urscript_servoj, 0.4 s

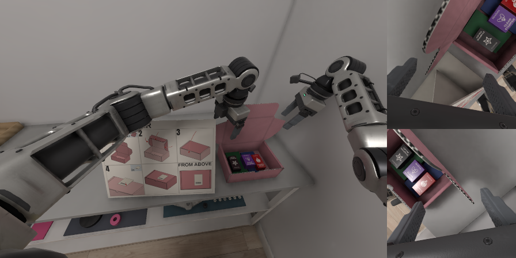R joints 67 22 -18 49 47 -108 -72, 599 -285 223, 7 30 -95, 97 -23 0, 84. L joints 80 1 -72 71 63 -101 11, 510 -37 227, 19 5 -98, -79 -59 -18, 100. Torso joints 465. Base. Head 10 42. Camera 122 15 545, 73 13 -67, 17 -98 0
servoj([1.1652, 0.3922, -0.3217, 0.8593, 0.8166, -1.8860, -1.2559]) # right
rq_move(59) # right
servoj([1.3930, 0.0092, -1.2601, 1.2430, 1.0992, -1.7663, 0.1981]) # left
rq_move(24) # left
set_torso([0.465])
set_base([0.000, 0.000, 0.0000])
set_head([0.1755, 0.7330])

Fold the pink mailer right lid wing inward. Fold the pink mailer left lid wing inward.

servoj([1.1025, 0.3857, -0.3252, 0.8456, 0.8092, -1.8132, -1.2802]) # right
servoj([1.3418, 0.0120, -1.2901, 1.2244, 1.0617, -1.7096, 0.1869]) # left
set_base([0.000, 0.000, -0.0002])
set_head([0.1731, 0.7322])
